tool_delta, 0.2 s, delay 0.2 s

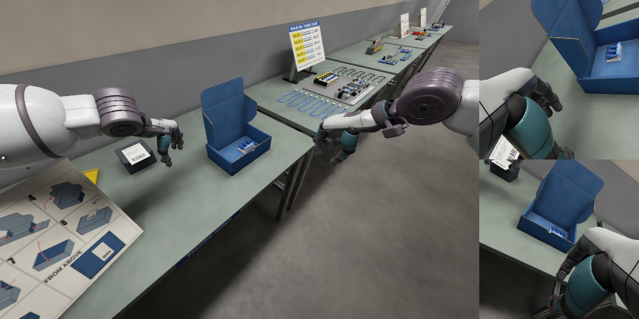R 267 375 402, 0 100 -1, -60 1 80, 16, tips 21 33 153, 23 83 155, 9 55 93. L -232 424 466, -1 100 1, -11 1 -99, 66, tips 21 -15 153, 30 -101 155, 5 -101 154. Base. Camera 585, 0 70 72, 100 0 0

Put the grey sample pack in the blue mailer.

R500500500500500500499t500500500i500500500m500500499 L405509488500501534501t500500500i500500500m500500500 B500500500
